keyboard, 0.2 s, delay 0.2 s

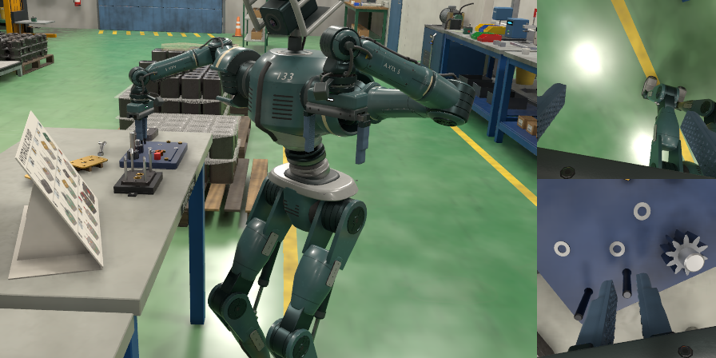R -431 557 2021, 0 100 -1, -28 -1 -96, 20. L 139 329 1121, 1 100 -1, -76 1 65, 110. Base. Camera 623, 1 33 94, 100 -3 0

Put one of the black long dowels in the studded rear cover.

-
